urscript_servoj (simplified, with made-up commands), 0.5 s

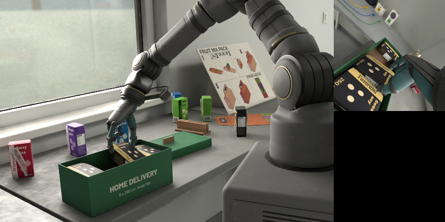R joints 48 40 40 101 19 43 -97, 492 -16 103, 0 0 -100, 40 92 0, 34, tips 13 7 105, 12 69 105, 5 38 53. Torso joints 520. Base. Camera -9 795 408, 41 -89 -23, -91 -41 -4
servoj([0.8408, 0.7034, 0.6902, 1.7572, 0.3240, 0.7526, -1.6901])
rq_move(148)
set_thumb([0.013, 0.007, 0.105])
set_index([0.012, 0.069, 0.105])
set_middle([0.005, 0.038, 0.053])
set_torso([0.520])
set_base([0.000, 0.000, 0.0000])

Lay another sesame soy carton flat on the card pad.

servoj([0.8385, 0.7106, 0.6881, 1.7596, 0.3215, 0.7429, -1.6942])
rq_move(134)
set_thumb([0.013, 0.004, 0.105])
set_index([0.012, 0.073, 0.105])
